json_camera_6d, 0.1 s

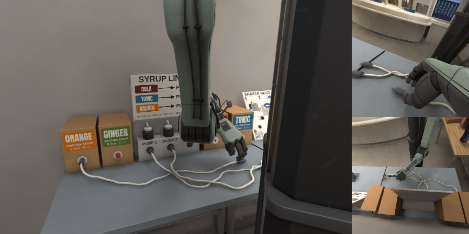R 266 156 868, 31 85 43, 33 32 -89, 32, tips 19 31 149, 31 81 150, 8 81 150, -13 48 80. Base. Camera 438, -1 -97 -26
{"arm": {"position": [0.266, 0.156, 0.868], "rotation": [0.892, -0.412, 0.184, 0.333, 0.324, -0.885], "gripper": 0.032, "thumb": [0.019, 0.031, 0.149], "index": [0.031, 0.081, 0.150], "middle": [0.008, 0.081, 0.150], "ring": [-0.013, 0.048, 0.080]}, "base": [0.000, 0.000, 0.000]}

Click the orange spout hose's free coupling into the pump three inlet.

{"arm": {"position": [0.270, 0.160, 0.871], "rotation": [0.884, -0.417, 0.210, 0.357, 0.314, -0.880], "gripper": 0.031, "thumb": [0.020, 0.031, 0.149], "index": [0.031, 0.082, 0.149], "middle": [0.008, 0.081, 0.150], "ring": [-0.013, 0.048, 0.079]}, "base": [0.000, 0.000, 0.000]}
